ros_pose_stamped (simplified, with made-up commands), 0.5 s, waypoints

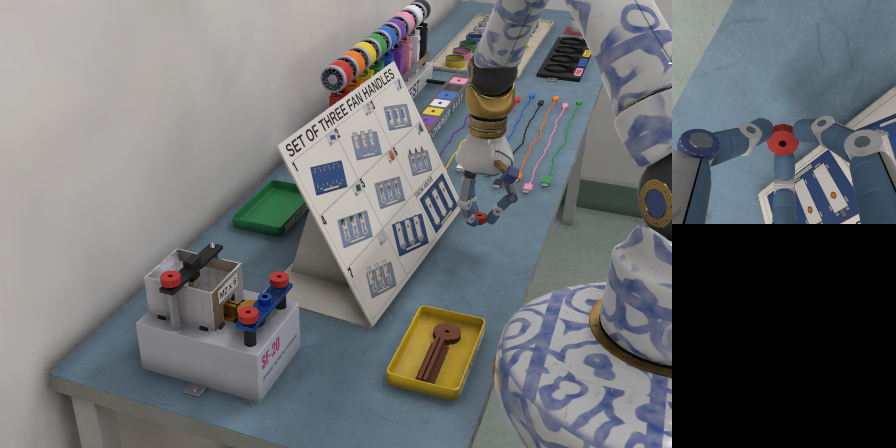R 351 -391 70, -1 -1 -100, 99 16 -1, 21, tips 0 -19 147, 15 8 146, -17 10 147. Base. Camera 122 797 714, 33 -81 -49, -92 -38 0
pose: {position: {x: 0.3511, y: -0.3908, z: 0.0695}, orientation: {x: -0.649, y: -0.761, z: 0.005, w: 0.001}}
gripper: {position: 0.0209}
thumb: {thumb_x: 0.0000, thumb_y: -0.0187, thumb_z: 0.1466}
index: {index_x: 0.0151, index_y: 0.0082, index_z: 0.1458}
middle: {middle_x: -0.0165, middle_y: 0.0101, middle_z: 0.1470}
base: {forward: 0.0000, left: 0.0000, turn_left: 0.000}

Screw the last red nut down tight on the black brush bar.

pose: {position: {x: 0.3501, y: -0.3676, z: 0.1763}, orientation: {x: -0.527, y: -0.850, z: 0.002, w: 0.001}}
gripper: {position: 0.0063}
thumb: {thumb_x: 0.0000, thumb_y: -0.0077, thumb_z: 0.1415}
index: {index_x: 0.0031, index_y: 0.0023, index_z: 0.1399}
middle: {middle_x: -0.0025, middle_y: 0.0001, middle_z: 0.1389}
